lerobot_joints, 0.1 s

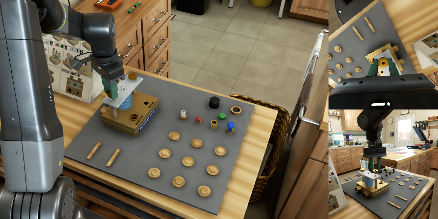R joints -24 32 96 0 52 49, 489 124 992, 0 0 -100, 41 91 0, 27. Torso joints 508. Base. Camera -120 -365 1677, 63 32 -71, 44 -90 -1
{"j1.pos": -24.4, "j2.pos": 32.4, "j3.pos": 95.8, "j4.pos": 0.1, "j5.pos": 51.7, "j6.pos": 48.8, "grip.pos": 25, "t1.pos": 508.2, "forward.pos": 0.0, "left.pos": 0.0, "turn_left.pos": 0.0}

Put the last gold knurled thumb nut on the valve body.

{"j1.pos": -24.5, "j2.pos": 33.2, "j3.pos": 96.4, "j4.pos": 0.1, "j5.pos": 50.3, "j6.pos": 48.9, "grip.pos": 16, "t1.pos": 508.2, "forward.pos": 0.0, "left.pos": 0.0, "turn_left.pos": 0.0}
